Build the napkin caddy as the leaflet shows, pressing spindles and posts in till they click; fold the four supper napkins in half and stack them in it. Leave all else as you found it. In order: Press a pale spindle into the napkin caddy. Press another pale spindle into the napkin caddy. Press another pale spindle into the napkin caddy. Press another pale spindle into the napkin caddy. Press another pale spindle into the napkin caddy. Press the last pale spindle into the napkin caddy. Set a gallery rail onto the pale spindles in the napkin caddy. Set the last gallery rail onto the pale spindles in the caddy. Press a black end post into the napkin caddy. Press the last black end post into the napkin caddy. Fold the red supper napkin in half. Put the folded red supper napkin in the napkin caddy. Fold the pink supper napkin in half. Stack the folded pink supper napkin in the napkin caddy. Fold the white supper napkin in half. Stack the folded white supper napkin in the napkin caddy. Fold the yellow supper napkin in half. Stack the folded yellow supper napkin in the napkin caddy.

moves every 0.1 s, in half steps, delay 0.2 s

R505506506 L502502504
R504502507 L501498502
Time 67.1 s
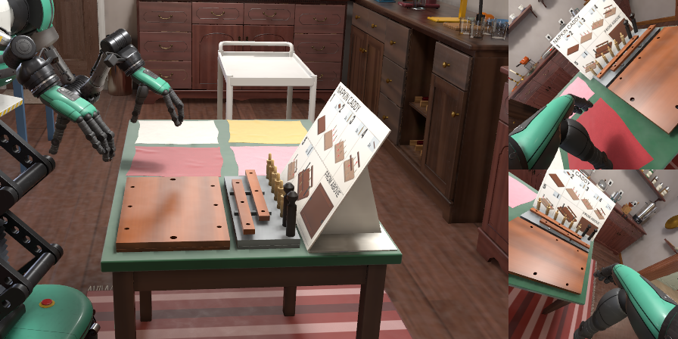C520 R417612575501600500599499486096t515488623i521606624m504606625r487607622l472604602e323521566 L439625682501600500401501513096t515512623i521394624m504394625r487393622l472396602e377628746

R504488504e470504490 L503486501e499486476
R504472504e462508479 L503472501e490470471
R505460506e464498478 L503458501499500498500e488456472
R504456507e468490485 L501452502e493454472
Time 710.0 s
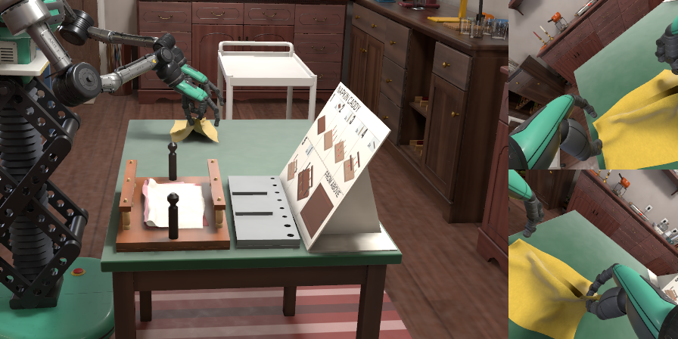C520 R459646752499600504599500512027t513536625i521549621m503608627r490538559l479537555e396604674 L456646799500600495401499489068t510479623i521424625m504369618r490462558l479463555e358592833

Rm501484500
Rm501484499
Rm501484498
Rm500486498
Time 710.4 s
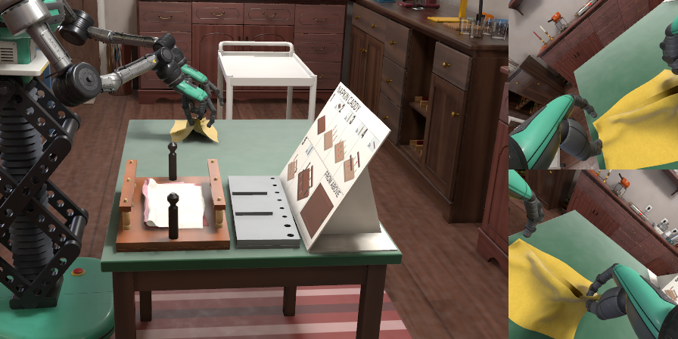C520 R459646752499600504599500512016t513536625i521549621m503586628r490538559l479537555e396604674 L456646799500600495401499489068t510479623i521424625m504369618r490462558l479463555e358592833

Rm500487498
Rm500488498 Lt498510500i500492500m500510504
Rm501488497 Li500491500m500516507
Rm501488497 Lm500516506
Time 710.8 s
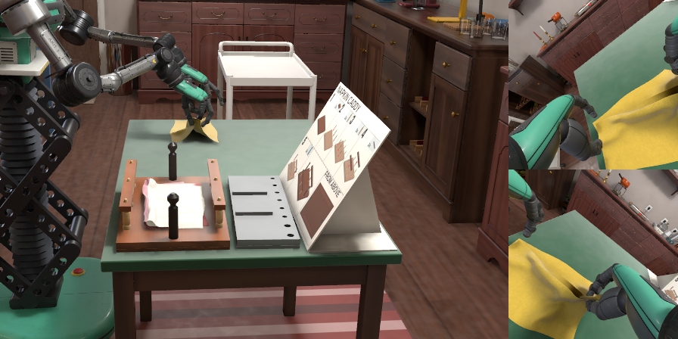C520 R459646752499600504599500512007t513536625i521549621m503567626r490538559l479537555e396604674 L456646799500600495401499489068t510480624i521423625m504369618r490462558l479463555e358592833

Rm501489497 Lm500516505
Rm501490497 Lm500516504
Lm500517503
Rm500496498 Lm500514501
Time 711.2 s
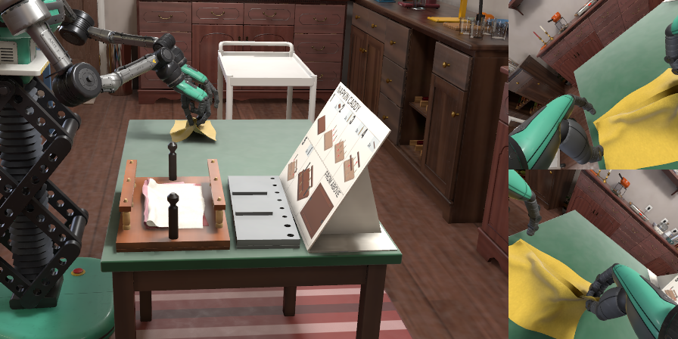C520 R459646752499600504599500512001t513536625i521549621m504553622r490538559l479537555e396604674 L456646799500600495401499489071t508489624i521415625m504391626r490462558l479463555e358592833

Lm500510500
Lm500507499
Lm500505498
Lm500504498
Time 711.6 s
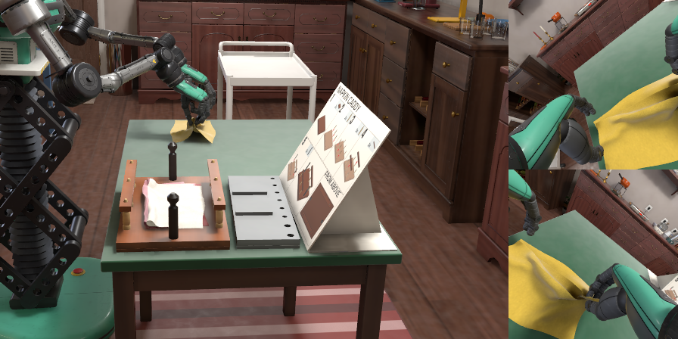C520 R459646752499600504599500512000t513535625i521549621m504550621r490538559l479537555e396604674 L456646799500600495401499489063t508489624i521415625m504408628r490462558l479463555e358592833

Lm500504498
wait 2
R505500502 L504500503
R505492502 L504496504497500499500
R504484503 L505490506493500499500
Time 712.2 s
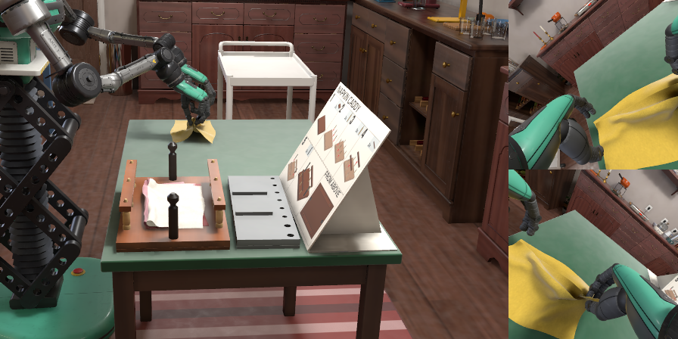C520 R459646752499600504599500512000t513535625i521549621m504550621r490538559l479537555e396604674 L456646799500600495401499489059t508489624i521415625m504414625r490462558l479463555e358592833

R504480503 L505484509490500498500
R504476503 L505480509490500498500
R504472503499498503500 L505480511488502499500
R506470504e502498486 L505480511488502499500
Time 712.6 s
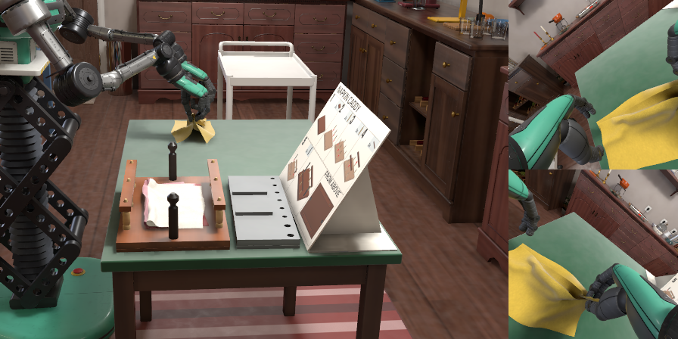C520 R459642752500600504599500512000t513535625i521549621m504550621r490538559l479537555e397603674 L456643800501600491401500489059t508489624i521415625m504415625r490462558l479463555e357591834

R506470504500498500500e504498487 L504480512488500499500
R504470503 L505478511488500499500
R504472503 L505478511488502499500
R506470504500498500500 L505480511488502499500
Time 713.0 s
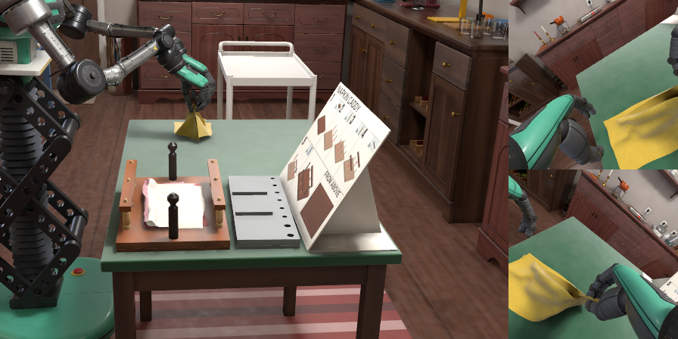C520 R459634753499600504599500513000t513535625i521549621m504550621r490538559l479537555e399602674 L456637802502598482400500491059t508489624i521415625m504415625r490462558l479463555e356587838

R506470504 L505482511488500499500
R504470503498498501500 L505486511488500499500
R504470503 L505492509488500499500
R504470504500498500500 L505494511488500499500
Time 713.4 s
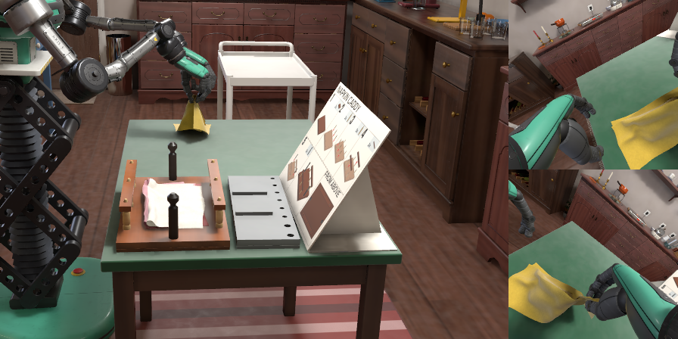C520 R460627753499600504599500514000t513535625i521549621m504550621r490538559l479537555e401600675 L456631803502596474400500492059t508489624i521415625m504415625r490462558l479463555e355584841

R506468504 L507494510488500499500
R505470502 L506494508489500501500
R504470503 L506494508489500501500
R504470504498498501500e515488490 L506494508490500498500
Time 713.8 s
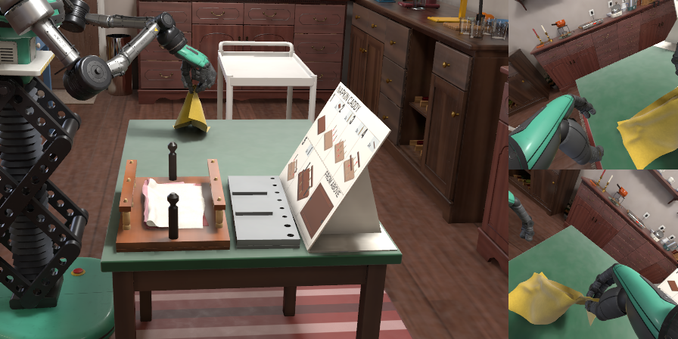C520 R460619753499600504599500515000t513535625i521549621m504550621r490538559l479537555e403599676 L456629804502594465400500493059t508489624i521415625m504415625r490462558l479463555e354583842

R506470504e527478482 L505496509490500498500
R505470502e528476479 L505496511488500499500
R505470502501498502500e526476480 L507496510488500499500
R504470503e527476482 L506494508488500499500
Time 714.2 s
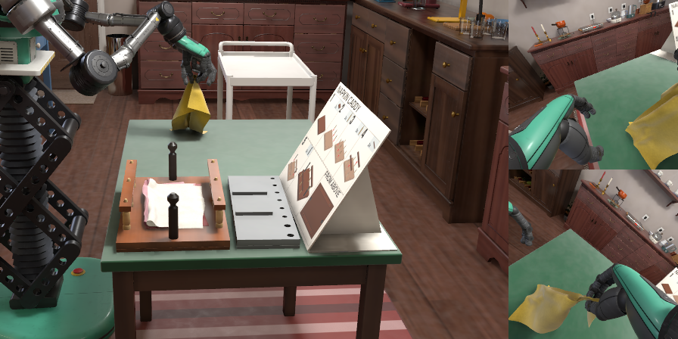C520 R460612754499600503599500516000t513535625i521549621m504550621r490538559l479537555e409594675 L456627804502591458400500494059t508489624i521415625m504415625r490462558l479463555e353582842

R504470504500498500500e526474485 L505496509488500499500
R504470504e526470485 L507496510488500499500
R505468502e526468485 L507494510488500499500
R505470502499498503500e524468486 L506494508488500499500
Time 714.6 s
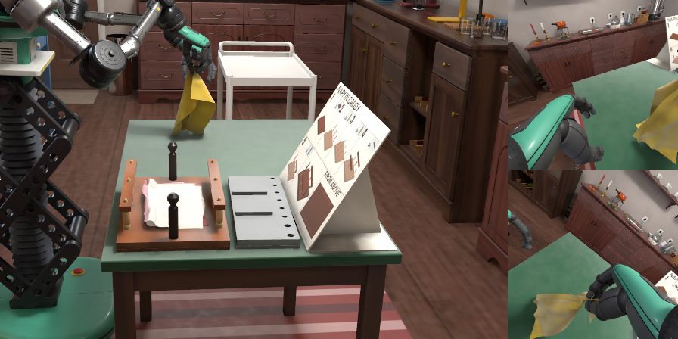C520 R460606754499600504599500517000t513535625i521548621m504550621r490538559l479537555e414589673 L456625805503587451400500495059t508489624i521415625m504415625r490462558l479463555e352582843

R506470504e523468488 L506496508488500499500
R504468504500498500500e517474494 L506496508488500499500
R504468504e511484499 L505498509489500501500
R504468504e509486500 L505496509489500501500
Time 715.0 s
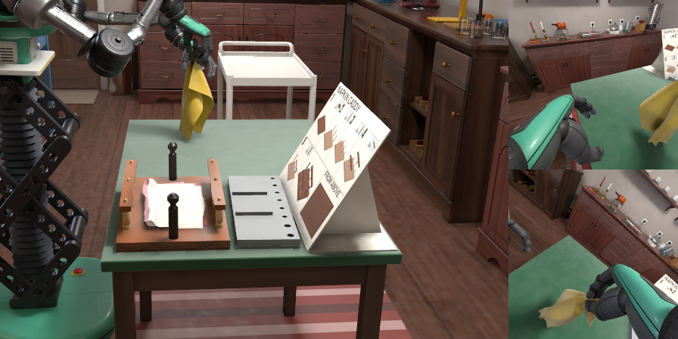C520 R460598754499600503598501518000t513535625i521548621m504550621r490538559l479537555e420582671 L457622805503583444400500495059t508489624i521415625m504415625r490462558l479463555e352582843

R504470504501498502500e514478497 L506496508488500499500
R505472502e514474493 L506498508488500499500
R505478502e512476494 L506500508491500500500
R504484503 L505500506494500501500
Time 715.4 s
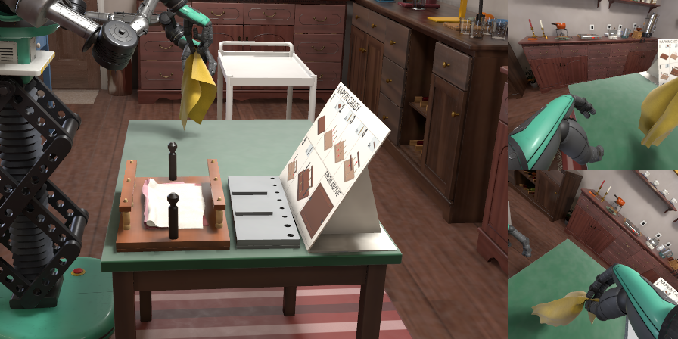C520 R461590755499600504598500519000t513535625i521548621m504550621r490538559l479537555e423576671 L456620806502577436400500496059t508489624i521415625m504415625r490462558l479463555e352582842

R504492503
L507502505497500499500
L507504505
hold
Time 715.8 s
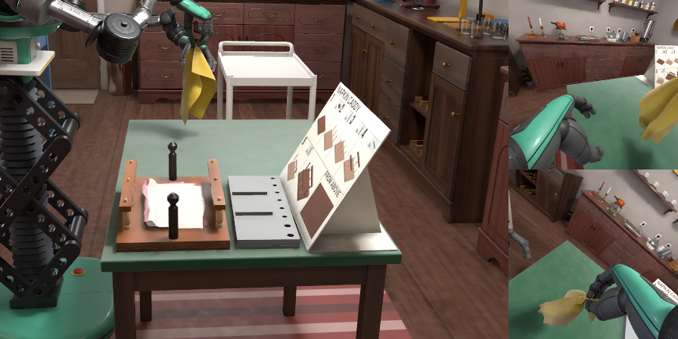C520 R461586754499600504598501519000t513535625i521548621m504550621r490538559l479537555e424574672 L456619806502575434400500497059t508489624i521415625m504415625r490462558l479463555e352583842

hold
hold
hold
hold
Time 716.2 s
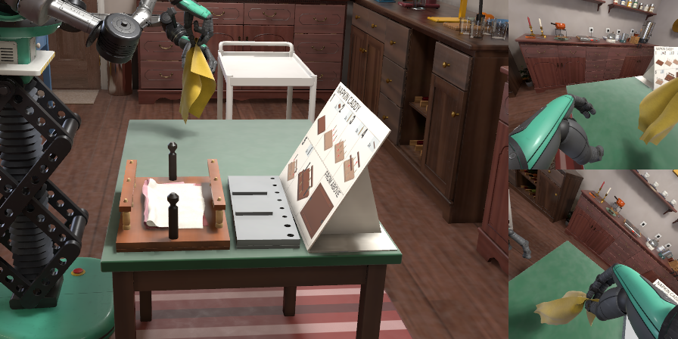C520 R461586754499600504598501519000t513535625i521548621m504550621r490538559l479537555e424574672 L456619806502574433400500497059t508489624i521415625m504415625r490462558l479463555e352583842

hold
hold
hold
R504502503
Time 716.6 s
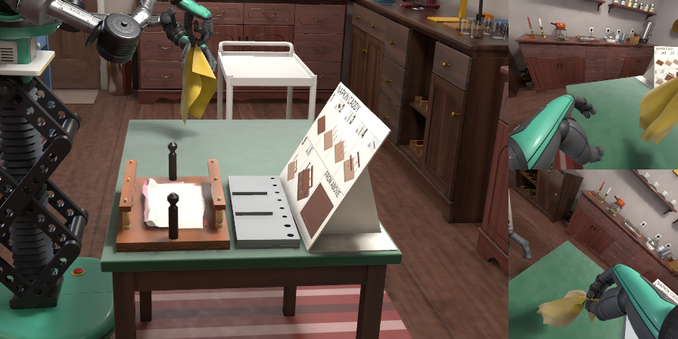C520 R461586754499600504598501519000t513535625i521548621m504550621r490538559l479537555e424574672 L456619806502574433400500497059t508489624i521415625m504415625r490462558l479463555e352583842

R504500503
hold
hold
hold
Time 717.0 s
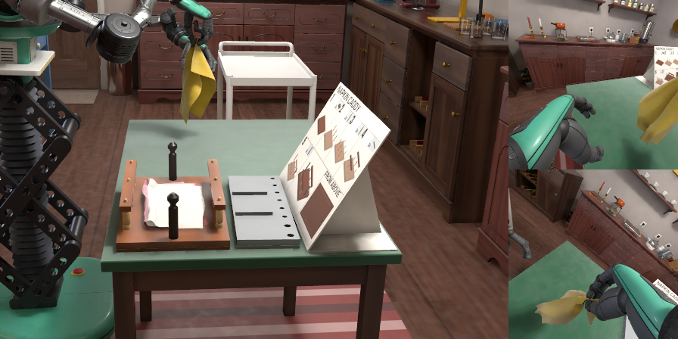C520 R461586755499600504598501519000t513535625i521548621m504550621r490538559l479537555e424574672 L456619806502574433400500497059t508489624i521415625m504415625r490462558l479463555e352583842

hold
hold
hold
hold
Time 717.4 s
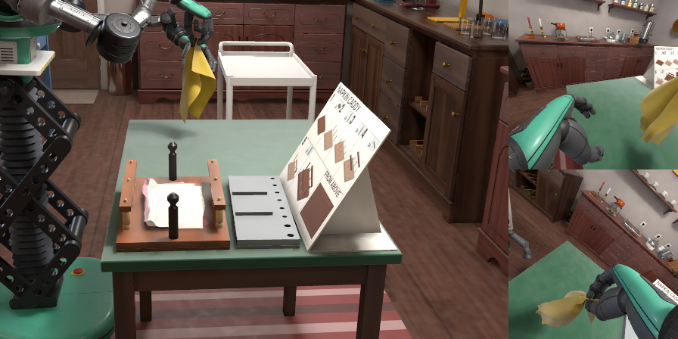C520 R461586755499600504598501519000t513535625i521548621m504550621r490538559l479537555e424574672 L456619806502574433400500497059t508489624i521415625m504415625r490462558l479463555e352583842

hold
hold
hold
hold
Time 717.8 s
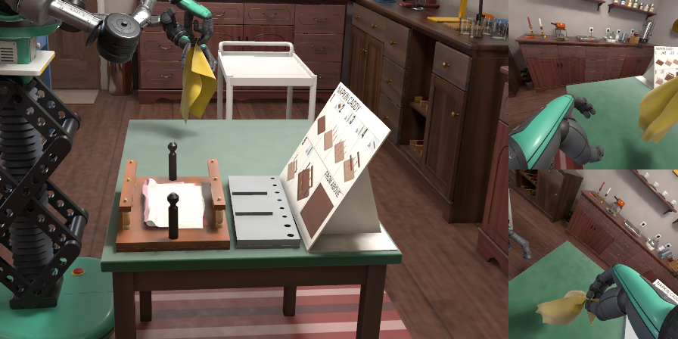C520 R461586755499600504598501519000t513535625i521548621m504550621r490538559l479537555e424574672 L456619806502574433400500497059t508489624i521415625m504415625r490462558l479463555e352583842

hold
hold
hold
hold
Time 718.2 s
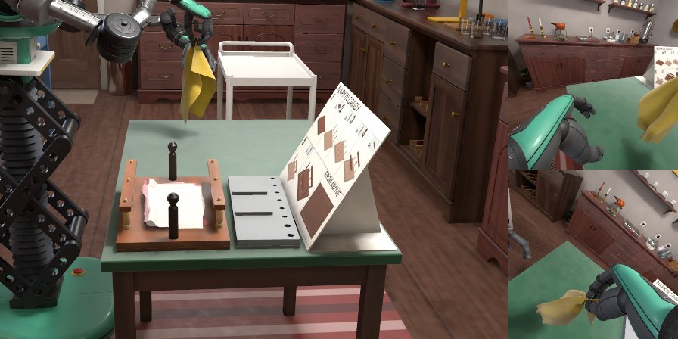C520 R461586755499600504598501519000t513535625i521548621m504550621r490538559l479537555e424574672 L456619806502574433400500497059t508489624i521415625m504415625r490462558l479463555e352583842

hold
hold
hold
hold
hold
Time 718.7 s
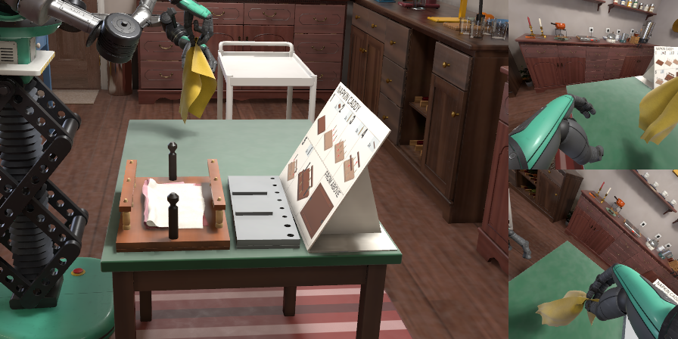C520 R461586755499600504598501519000t513535625i521548621m504550621r490538559l479537555e424574672 L456619806502574433400500497059t508489624i521415625m504415625r490462558l479463555e352583842

hold
L506506499498500501500
L505508493496502500500
L503510485494504501500
L505510479492506502500e473492509
L504510473487506502500e476496506
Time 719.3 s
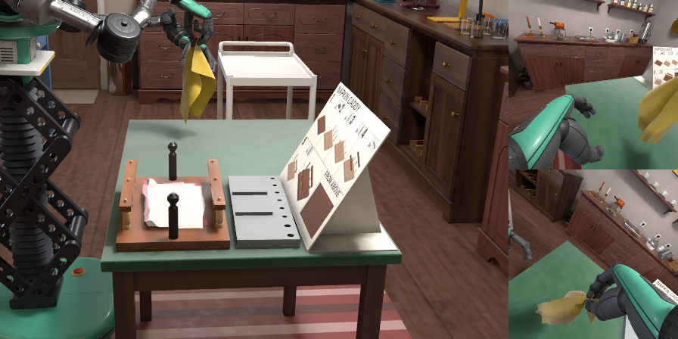C520 R461586755499600504598501519000t513535625i521548621m504550621r490538559l479537555e424574672 L456619804501573432400500499059t508489624i521415625m504415625r490462558l479463555e352584841

L503512471487506500500e474502502
L503512471487508500500
L505512470487508502500
L504512469487508502500
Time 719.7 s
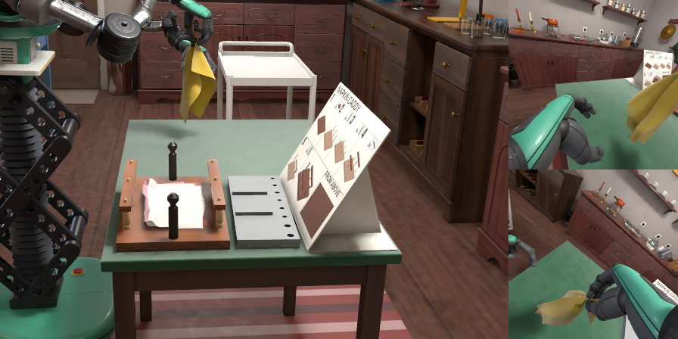C520 R461586755499600504598501519000t513535625i521548621m504550621r490538559l479537555e424574672 L456620797496567426400499504059t508489624i521415625m504415625r490462558l479463555e354587838

L504514469487508502500
L505514470487508502500
L504512469487508500500
L503512470487506500500
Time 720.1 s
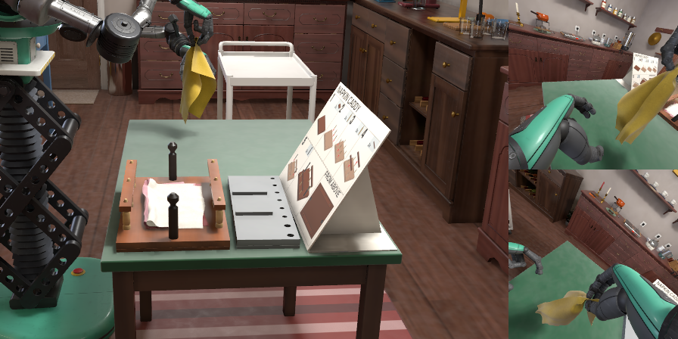C520 R461586755499600504598501519000t513535625i521548621m504550621r490538559l479537555e424574672 L455622790490559420401499511059t508489624i521415625m504415625r490462558l479463555e357591834

L503514471487506502500
L504514473487506502500
L506510477489506501500
L505510484494504501500
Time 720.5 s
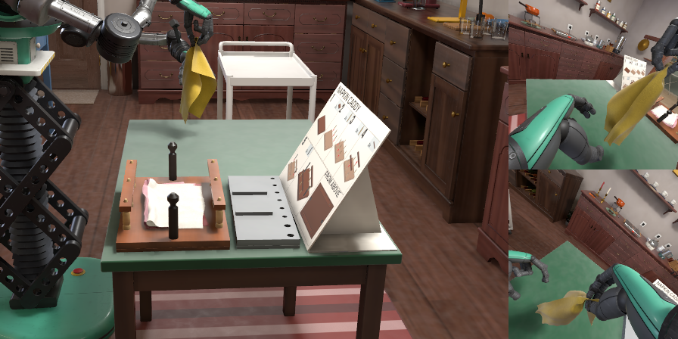C520 R461586755499600504598501519000t513535625i521548621m504550621r490538559l479537555e424574672 L455623783485551416401499517059t508489624i521415625m504415625r490462558l479463555e359594830

L504508491496502500500
L505506497
hold
hold
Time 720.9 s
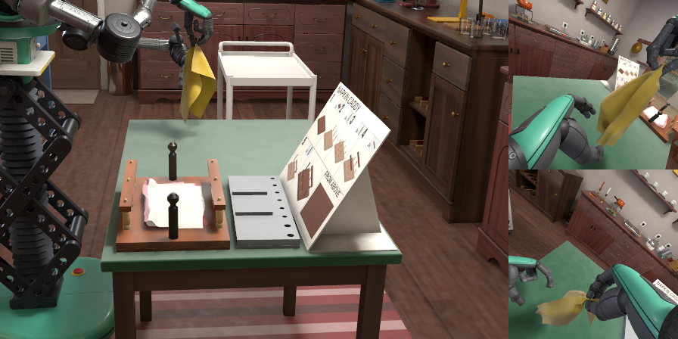C520 R461586755499600504598501519000t513535625i521548621m504550621r490538559l479537555e424574672 L454623779483547414402500520059t508489624i521415625m504415625r490462558l479463555e360596828

hold
Lt502489500i500512500m500511500
hold
Li500511500m500511500
Lm500506500
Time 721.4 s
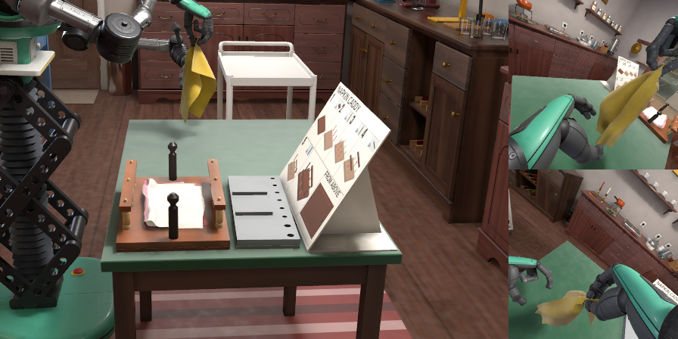C520 R461586755499600504598501519000t513535625i521548621m504550621r490538559l479537555e424574672 L454623779483547414402500520048t509484624i521421626m504420625r490462558l479463555e360596828

hold
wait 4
L504508500
L504510496
L503514487
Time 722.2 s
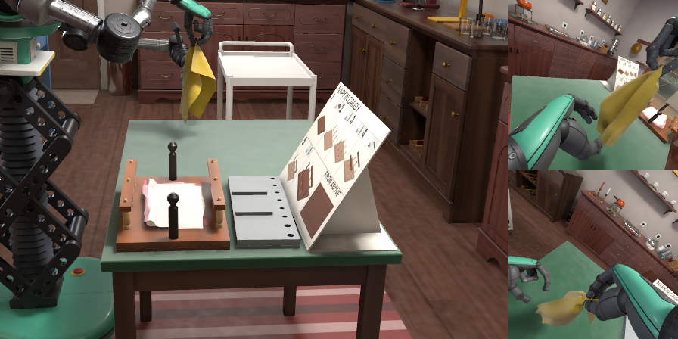C520 R461586755499600504598501519000t513535625i521548621m504550621r490538559l479537555e424574672 L454623779483547414402500520035t510478624i521429626m504429625r490462558l479463555e360596828

L501516484
L500518482
L501518479500502500500
L500518478
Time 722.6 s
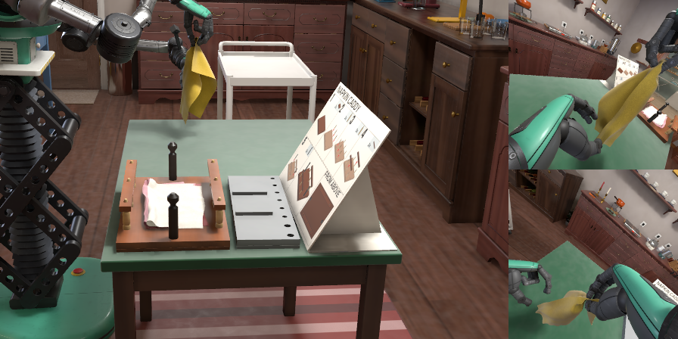C520 R461586755499600504598501519000t513535625i521548621m504550621r490538559l479537555e424574672 L454625776483547414402500520035t510478624i521429626m504429625r490462558l479463555e360596827

L501518479
L502518481
L503516485
L502514490
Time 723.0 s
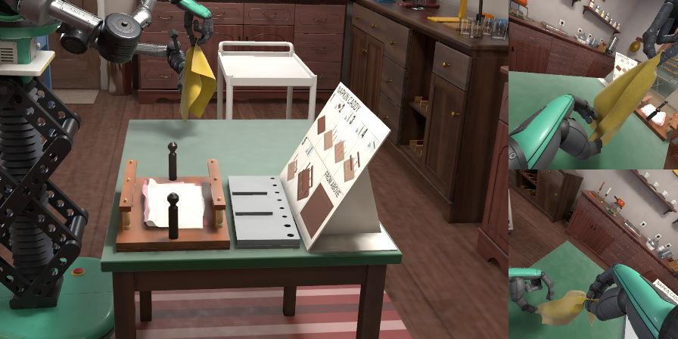C520 R461586755499600504598501519000t513535625i521548621m504550621r490538559l479537555e424574672 L453628770482547414402500521035t510478624i521429626m504429625r490462558l479463555e360598825

L502510495
L504508498
hold
hold
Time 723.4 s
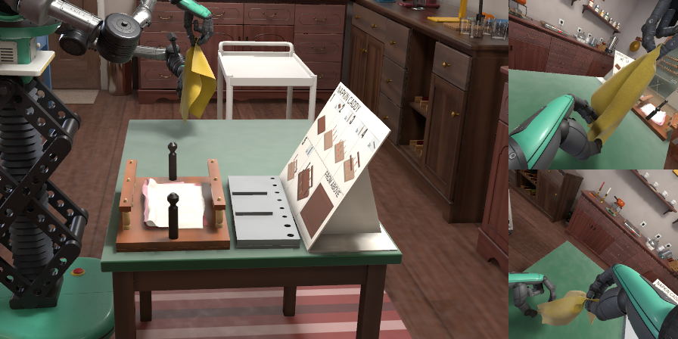C520 R461586755499600504598501519000t513535625i521548621m504550621r490538559l479537555e424574672 L452629768482547414402500521035t510478624i521429626m504429625r490462558l479463555e359599824

L506506504
Lt501493501i500507500m500508500
Lt502484501i500512499m500511499
Lt502484500i500512498m500511498
Li500513497m500512497
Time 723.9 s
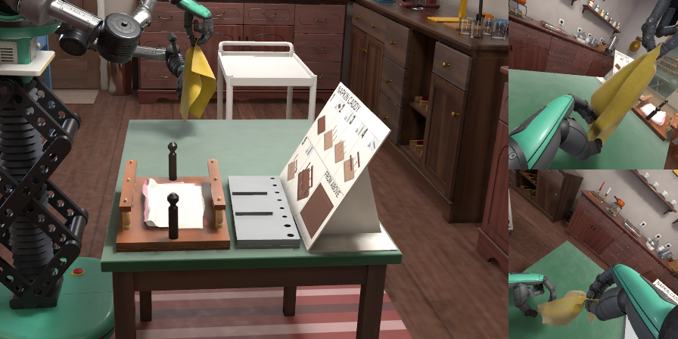C520 R461586755499600504598501519000t513535625i521548621m504550621r490538559l479537555e424574672 L452629768482547414402500521027t511475624i521432626m504433625r490462558l479463555e359599824

Li499512496m500511496
Li499512496m500510496
hold
hold
